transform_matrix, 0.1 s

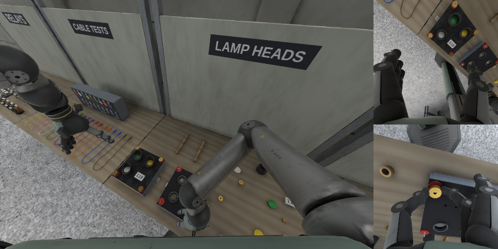R 203 -37 82, 0 0 -100, 18 98 0, 20, tips 0 -21 145, 23 79 145, 0 17 146, -23 79 145. L 425 381 390, -1 0 -100, 17 -98 0, 126, tips 0 76 145, 23 -74 147, 0 -74 147, -23 -74 147. Base. Camera 135 2 801, 69 -1 -73, -1 -100 0
right matrix: -0.983 0.182 -0.005 0.203 0.182 0.983 -0.002 -0.037 0.004 -0.003 -1.000 0.082; gripper: 0.020; thumb: 0.000 -0.021 0.145; index: 0.023 0.079 0.145; middle: 0.000 0.017 0.146; ring: -0.023 0.079 0.145
left matrix: 0.985 0.174 -0.006 0.425 0.174 -0.985 -0.004 0.381 -0.007 0.003 -1.000 0.390; gripper: 0.126; thumb: 0.000 0.076 0.145; index: 0.023 -0.074 0.147; middle: 0.000 -0.074 0.147; ring: -0.023 -0.074 0.147
base: 0.000 0.000 0.000

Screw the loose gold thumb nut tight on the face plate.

right matrix: -0.813 0.583 -0.006 0.203 0.583 0.813 0.000 -0.037 0.005 -0.004 -1.000 0.083; gripper: 0.005; thumb: 0.000 -0.009 0.141; middle: 0.000 -0.002 0.139
